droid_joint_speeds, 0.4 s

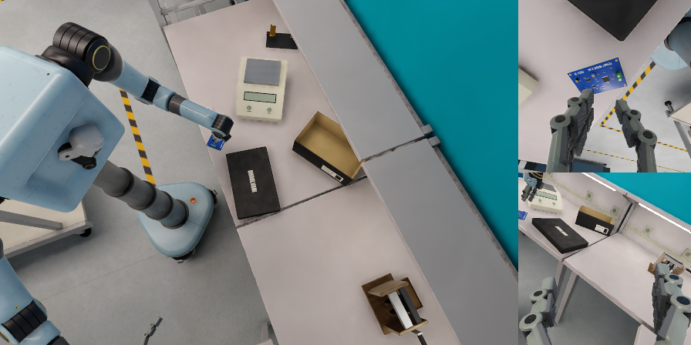R joints 12 37 60 -64 85 -127, 473 -354 1113, 35 91 -21, 87 -24 43, 104. L joints -9 17 97 9 -104 -20, 252 373 925, -28 14 -95, -36 -93 -3, 29. Torso joints 709. Camera 649 -56 2103, -13 28 -95, 92 40 -1

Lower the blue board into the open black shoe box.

[0.00, 0.00, 0.00, 0.00, 0.00, 0.00, 0.00, 0.14, -0.02, -0.50, 0.27, 0.11, 0.67, 0.73, 0.000]
